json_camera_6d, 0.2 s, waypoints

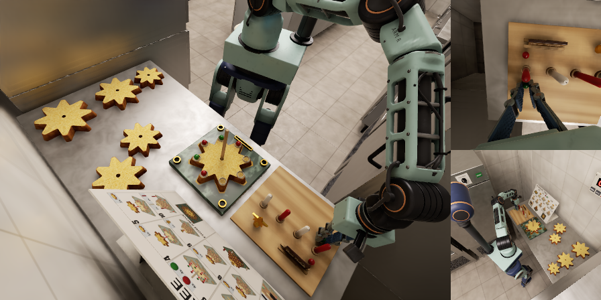R 271 237 571, -11 56 82, -91 -39 15, 15. Base. Camera 608, 11 -55 -82
{"arm": {"position": [0.271, 0.237, 0.571], "rotation": [-0.402, 0.732, -0.550, -0.909, -0.390, 0.146], "gripper": 0.015}, "base": [0.000, 0.000, 0.000]}

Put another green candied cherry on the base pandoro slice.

{"arm": {"position": [0.273, 0.226, 0.554], "rotation": [-0.390, 0.737, -0.552, -0.914, -0.381, 0.136], "gripper": 0.015}, "base": [0.000, 0.000, 0.000]}
